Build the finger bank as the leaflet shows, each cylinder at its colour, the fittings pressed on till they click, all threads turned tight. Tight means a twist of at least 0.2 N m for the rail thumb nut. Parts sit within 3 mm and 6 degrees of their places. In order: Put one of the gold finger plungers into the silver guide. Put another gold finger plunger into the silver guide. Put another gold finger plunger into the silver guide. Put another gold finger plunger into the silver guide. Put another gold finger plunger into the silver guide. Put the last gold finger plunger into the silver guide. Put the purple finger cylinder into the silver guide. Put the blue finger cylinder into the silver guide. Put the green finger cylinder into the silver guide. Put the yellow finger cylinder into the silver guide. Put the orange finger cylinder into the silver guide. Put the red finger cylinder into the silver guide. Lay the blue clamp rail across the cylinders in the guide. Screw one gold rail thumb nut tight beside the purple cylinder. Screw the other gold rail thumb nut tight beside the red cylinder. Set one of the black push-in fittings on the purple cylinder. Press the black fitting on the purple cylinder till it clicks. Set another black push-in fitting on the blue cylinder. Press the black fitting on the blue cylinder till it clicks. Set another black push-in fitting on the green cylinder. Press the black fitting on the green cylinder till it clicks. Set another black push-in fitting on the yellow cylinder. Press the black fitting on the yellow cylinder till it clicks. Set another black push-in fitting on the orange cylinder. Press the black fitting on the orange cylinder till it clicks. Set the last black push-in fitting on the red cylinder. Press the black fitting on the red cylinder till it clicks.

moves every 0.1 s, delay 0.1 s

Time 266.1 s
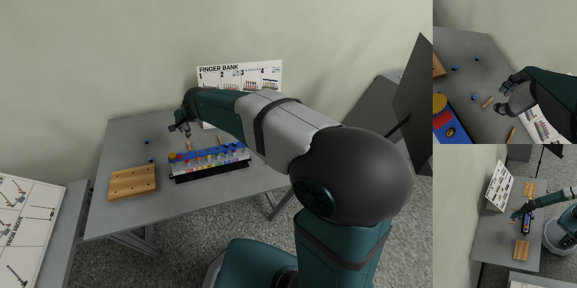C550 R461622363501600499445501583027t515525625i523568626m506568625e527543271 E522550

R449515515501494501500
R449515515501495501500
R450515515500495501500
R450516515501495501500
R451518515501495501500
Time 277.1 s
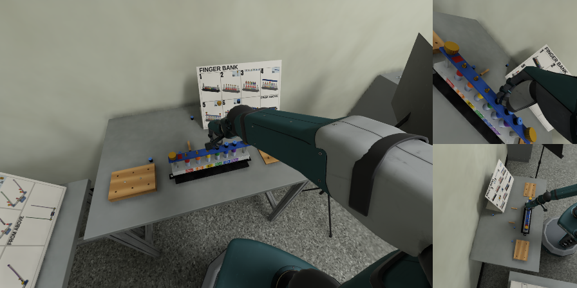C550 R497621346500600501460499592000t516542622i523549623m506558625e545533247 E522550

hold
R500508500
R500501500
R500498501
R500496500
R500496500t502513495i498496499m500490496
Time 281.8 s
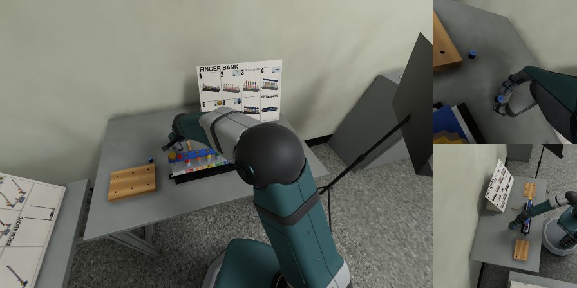C550 R456653361508599489442514581028t515525625i524568626m507568625e516553283 E522550

hold
R500500500
Rt500505500i500495500m499496500
Rt500507500i500494500m499495500
Ri500494500m500495500
Rt500506500i500494500m500495500
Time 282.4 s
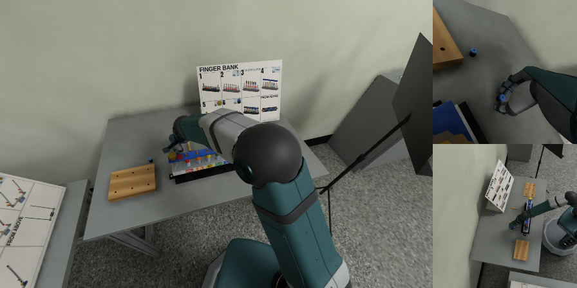C550 R456654361508599489442514581019t515530625i524564626m506564625e516553283 E522550

Rt500506500i500494500m500495500
Rt500506500i500493500m500495500
Rt500502500i500493500m500495500
Rt500505498i499497499m500498499
R500500500t501510497i499497498m500497498
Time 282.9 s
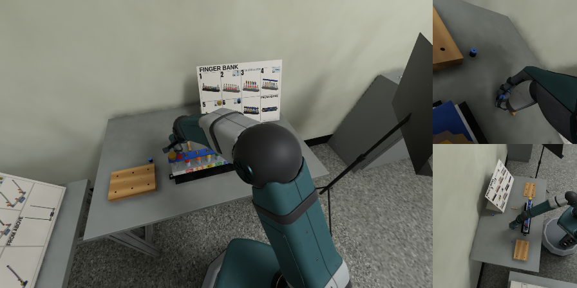C550 R456654361508599489442514581009t515533626i525557627m506559626e516553283 E522550

Rt502515495i498496497m500496497
Ri499494497
Ri499493498m499494498
R500499500t501512496m499493497
R501492500
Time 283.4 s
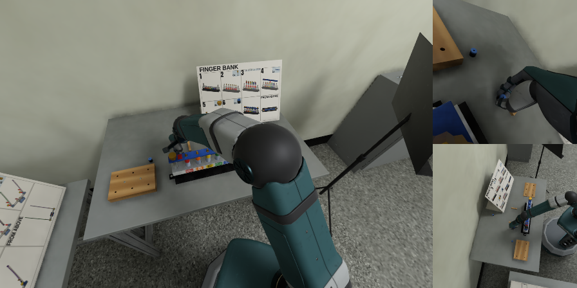C550 R456654361508599489442514581006t516537624i525557626m506560625e516553283 E522550

R502483500
R510473500501501501500
R520466501502503501500
R529463498502504501500
R533464496502505502500
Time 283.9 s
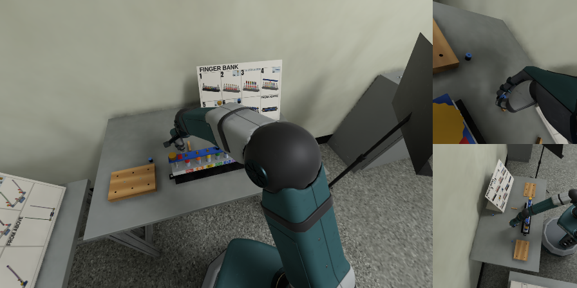C550 R462641361506599491445511582006t516537624i525556626m506559625e523546277 E522550

R535467492503505502500
R536468487503505502500
R534468482503504502500
R532469478503503501500
R528473474503502501500
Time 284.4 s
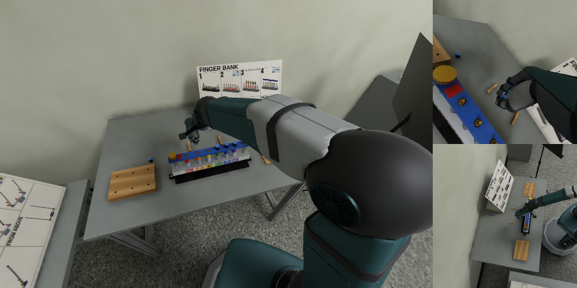C550 R479624354502600496452504587006t516537624i525556626m506559625e537536259 E522550

R525477473502502501500
R518486478502501501500
R511495485t499511496i498495498
R505502492
R502505497
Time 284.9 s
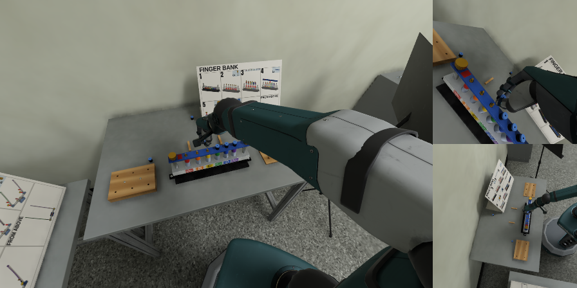C550 R489616343500600501453499588006t515537624i524556625m506559625e545533246 E522550

R500505500
hold
hold
hold
R500500499
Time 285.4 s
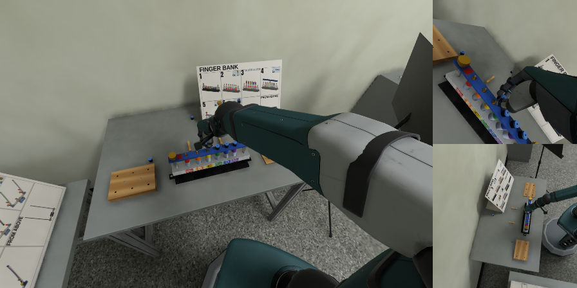C550 R489618343500600500453500588006t515536624i524556625m506560625e544533246 E522550

R500502498
R500503497
R500503497500499500500
R499504498
R500505499
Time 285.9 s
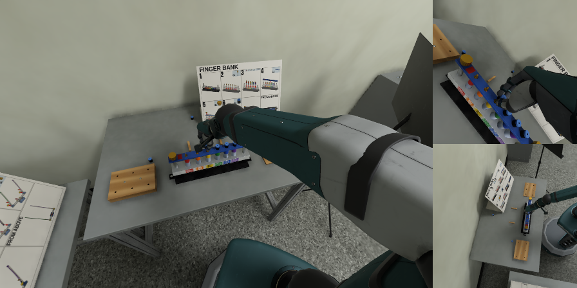C550 R489619342500600500453500588006t515536624i524555625m506560625e544533246 E522550

R500505500
R500504500
R500504499
hold
R500498501
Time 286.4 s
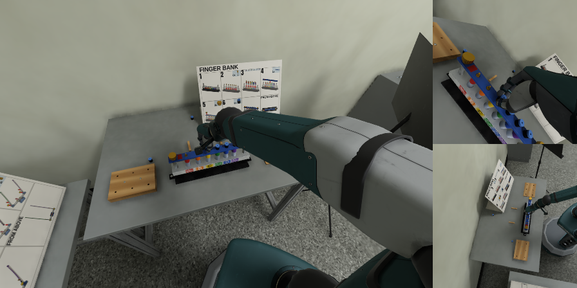C550 R489621341500600500453500588006t514536624i524555625m506560625e544533247 E522550

Rm500492497
R500498500
hold
hold
hold
R500497500
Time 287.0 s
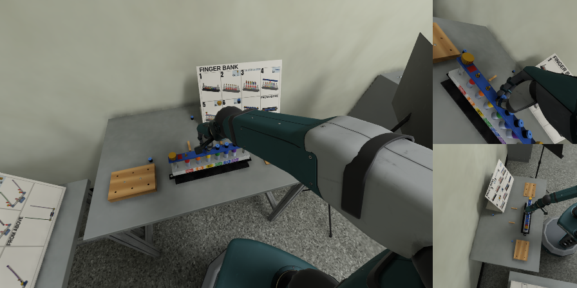C550 R489620342500600500453500588006t515536624i524555625m506560626e544533246 E522550

R500494500
R500493500
R501495500
hold
hold
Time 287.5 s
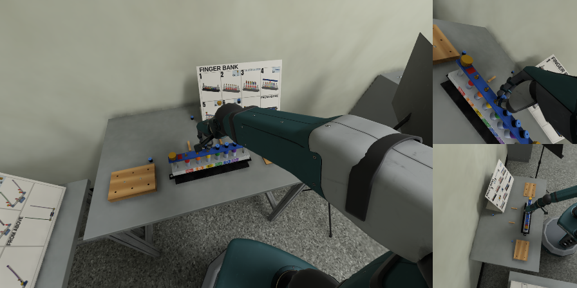C550 R489618342500600500453500588006t515536624i524555625m506560626e545533245 E522550

R500500500m500491496
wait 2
R500502500
R499505500
R499506500
R500506500
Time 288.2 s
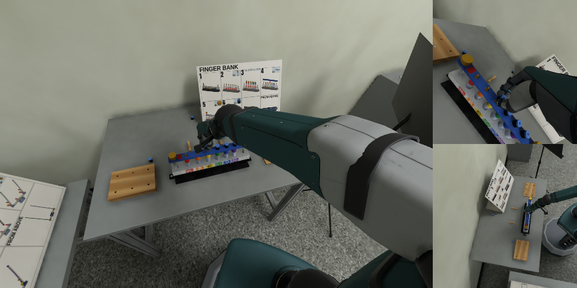C550 R489620342500600500453500588006t515536624i524555625m506560626e544533246 E522550

R501505500
R501505500
R500500500
hold
hold
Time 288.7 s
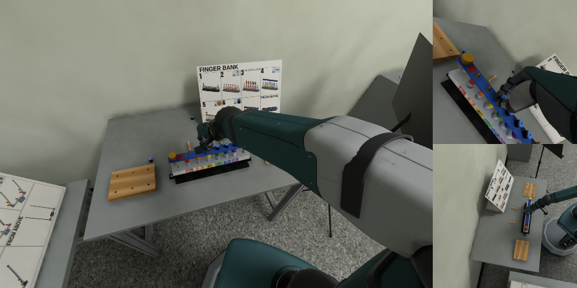C550 R489620342500600500453500588006t515536624i524555625m506560625e544533246 E522550

hold
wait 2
R500496500
R500492500
hold
hold
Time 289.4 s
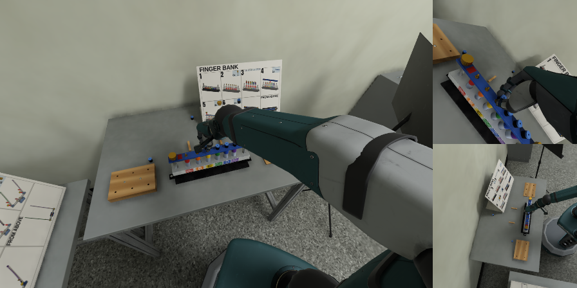C550 R489618342500600500453500588006t515536624i524555625m506560625e545533246 E522550

hold
hold
R501501500
R501504501
R501506502t500511497i499497499m500491496
R500506501
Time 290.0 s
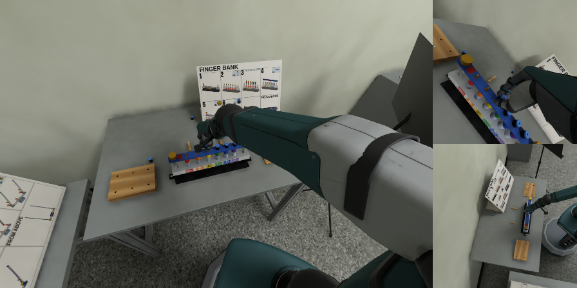C550 R489619342500600500453500588006t515536624i524555625m506560625e544533247 E522550

R500505500
R500500500500500500500
hold
hold
hold
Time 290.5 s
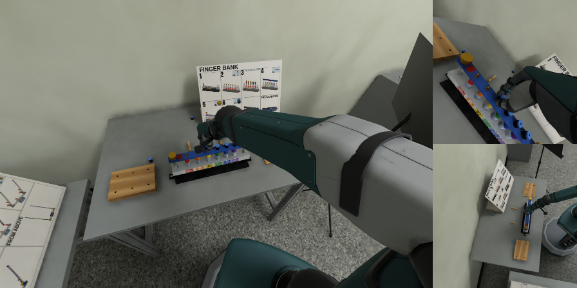C550 R489620342500600500453500588006t514536624i523555625m506559625e544533247 E522550

hold
hold
R500499499
R500496499
R500494500
R500495500
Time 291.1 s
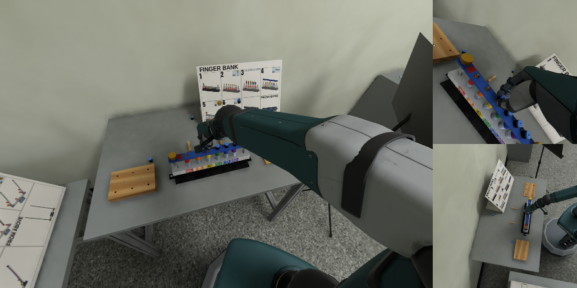C550 R489619342500600500453500588006t514536625i523555625m506560625e544533246 E522550

hold
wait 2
R501501500
R501503499
R501505499
R500506499
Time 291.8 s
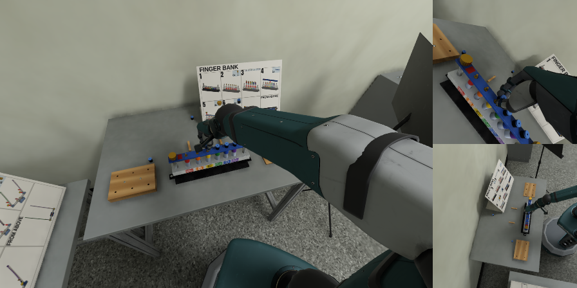C550 R489619342500600500453500588006t514536625i523555625m506560625e544533246 E522550

R500506500
R500505500
R500504500
hold
hold
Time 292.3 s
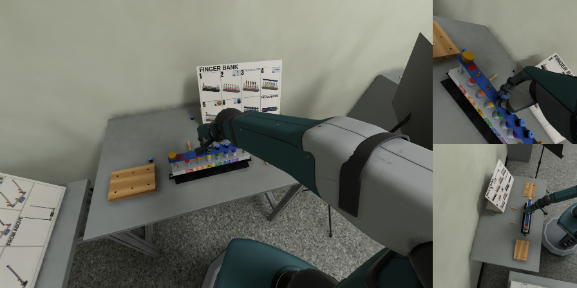C550 R489622342500600500453500588006t514536625i523555625m506560625e544533247 E522550

hold
hold
hold
hold
hold
hold
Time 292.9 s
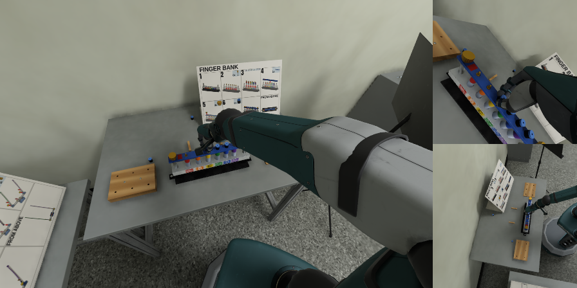C550 R489622342500600500453500588006t514536625i523555625m506560625e544533247 E522550

Ri500498499
Rt500506499i500499500m500496498
Rt500499500i500501500m500501500
Rt500498500i500502500m500502500
Rt500496500i500504500m500504500
Rt500496500i500505500m500504500
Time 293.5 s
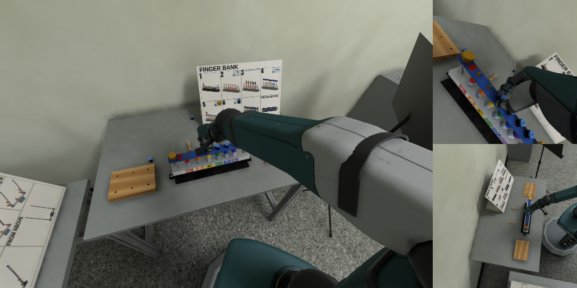C550 R489622342500600500453500588011t514533625i524558625m506562626e544533247 E522550

hold
Rt500498500i500503500m500499500
Ri500502500m500499500
R500498500t501500500
R500495500i500501500
R500495500
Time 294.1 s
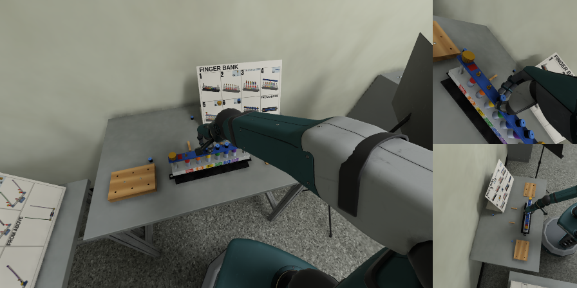C550 R489621342500600500453500588018t515530625i524563625m506564626e544533247 E522550

hold
R501499500
hold
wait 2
Rt500507500i500495500m500494500
hold
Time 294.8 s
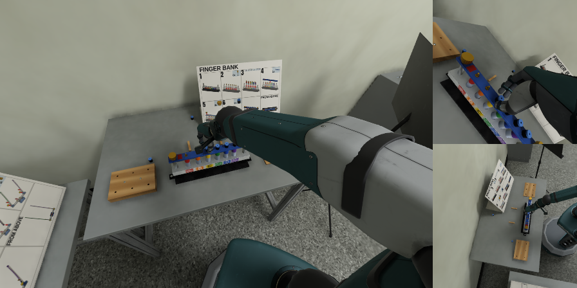C550 R489620342500600500453500588016t515532625i524562625m506563626e544533246 E522550

Rt500506500i500495500m500494500
Rt500501499i500495500m500499499
Ri500495500
Rt500503499i500498500m500498499
Rt501514496i499496498m500493498
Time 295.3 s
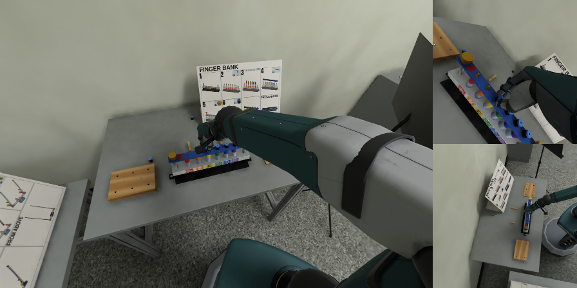C550 R489620342500600500453500588008t515535625i524556626m506559625e544533246 E522550

Rt502522493i498493497m499490496
Rt502521492i498492496m499489495
Rt502519493
R500502500t501513495m500491496
R500504500t502513495m500490495
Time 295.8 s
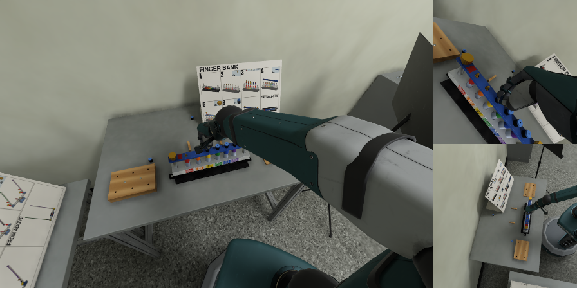C550 R489620342500600500453500588000t515544623i523553624m506558626e544533246 E522550

R500506500t502514494m500489494
R500508500t502515494i498494498
R500509500t502515493m499488494
R500511500t503516493
R500513500t503517492i498493497m499487493
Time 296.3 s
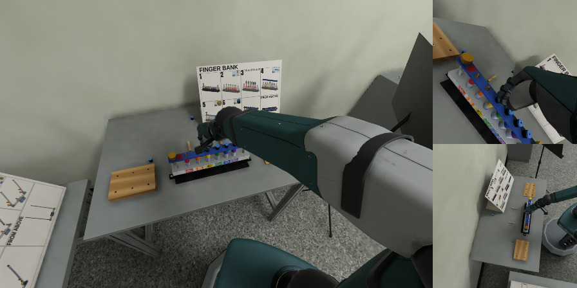C550 R489620342500600501453499588000t514544622i523553624m505559626e544533247 E522550

R500514500
R500516500t504519491i499492497m500486493
hold
hold
R500514501
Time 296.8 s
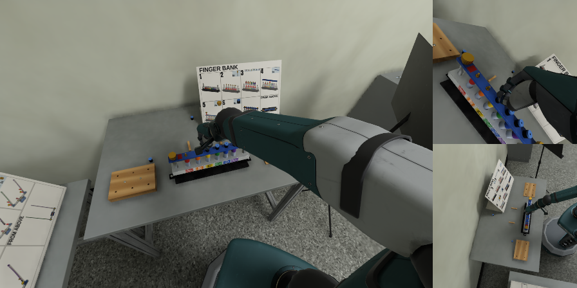C550 R489621342499600501453499588000t514545622i523552624m505559626e544533247 E522550

R500508501
R500501500
R500498500
R500496500
Rt504515493i498495497m500487493
